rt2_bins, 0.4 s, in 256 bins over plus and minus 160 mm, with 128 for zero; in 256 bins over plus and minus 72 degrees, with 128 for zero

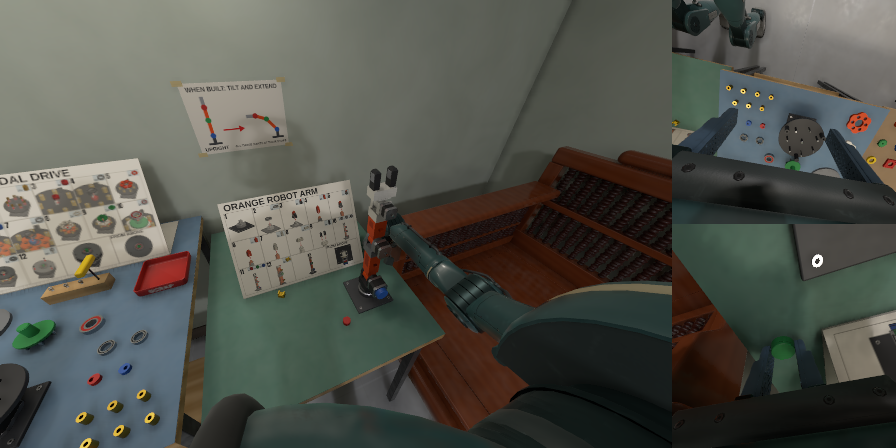R 604 -383 15, 34 -2 -94, 6 100 0, 27. L 274 393 379, 0 0 -100, 0 100 0, 110. Base. Head -22 38. Camera 109 -32 622, 73 -29 -62, -37 -93 0

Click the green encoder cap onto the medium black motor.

0 128 128 161 128 128 128 254 128 128 128 128 128 128 0 128 128 128 128 128
